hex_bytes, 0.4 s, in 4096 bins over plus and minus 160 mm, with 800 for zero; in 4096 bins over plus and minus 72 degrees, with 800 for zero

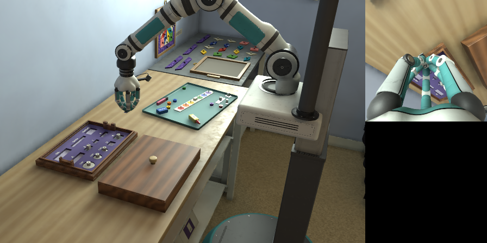R -207 743 1488, 0 100 0, -43 1 -90, 10, tips 0 -14 147, 11 -4 147, 8 10 146, -7 10 146, -12 -4 146. Base. Camera 866, 2 48 88, 100 -4 0

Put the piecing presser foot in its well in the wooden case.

599BDA9D57FD8057A2FFF80080080080080080080F7FC80C7EF7F4801800800800800800800
